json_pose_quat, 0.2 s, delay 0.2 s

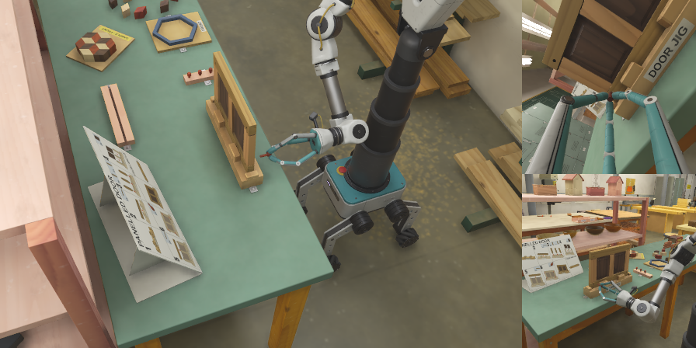R 518 110 85, 100 0 2, 2 2 -100, 8, tips 0 -8 201, 10 8 201, -9 7 201. Base. Camera 1004 1026 1374, -26 -53 -80, -93 37 6
{"arm": {"position": [0.518, 0.110, 0.085], "rotation": [0.509, -0.491, 0.499, -0.501], "gripper": 0.008, "thumb": [0.000, -0.008, 0.201], "index": [0.010, 0.008, 0.201], "middle": [-0.009, 0.007, 0.201]}, "base": [0.000, 0.000, 0.000]}

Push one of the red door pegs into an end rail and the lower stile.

{"arm": {"position": [0.533, 0.117, 0.075], "rotation": [0.513, -0.488, 0.487, -0.511], "gripper": 0.000, "thumb": [0.000, 0.007, 0.195], "index": [-0.006, -0.002, 0.195], "middle": [0.006, -0.003, 0.194]}}
